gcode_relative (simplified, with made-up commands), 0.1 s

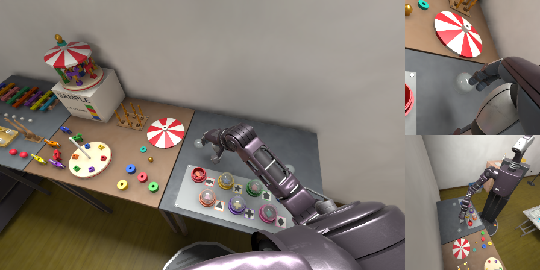R 442 -181 89, 0 0 -100, 96 28 0, 67, tips 12 -1 105, 20 79 106, 5 79 105, -9 34 55, -18 33 49. Base. Head -20 54. Camera 119 -27 678, 55 -20 -81, -34 -94 0

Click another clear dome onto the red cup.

G91 G1 X20.2 Y4.2 Z-4.8 A0.0 B0.2 C-0.3 S66.8
